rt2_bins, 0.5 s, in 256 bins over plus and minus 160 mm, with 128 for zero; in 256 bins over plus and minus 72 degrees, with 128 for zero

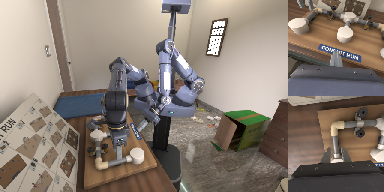R 666 -133 80, 0 -1 -100, -83 -57 0, 33. L 433 -106 35, 56 -53 -64, -68 -74 2, 0. Base. Camera 1032 40 478, -91 -19 -36, -22 97 4

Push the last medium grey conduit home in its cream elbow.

0 128 129 101 129 128 128 178 128 128 128 128 128 128 255 128 128 128
